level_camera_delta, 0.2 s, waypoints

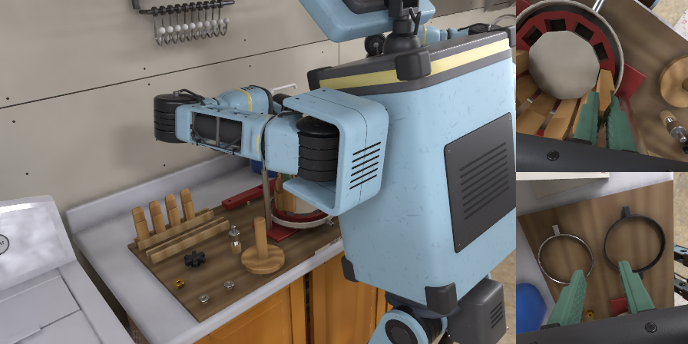R 355 420 1377, 0 100 -1, 63 -1 -77, 38. L 48 516 1053, 0 100 1, -55 1 -84, 10. Base. Camera 679, -3 42 91, 100 8 0

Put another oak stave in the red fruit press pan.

R500500500 L500501500500500500490 B500500500
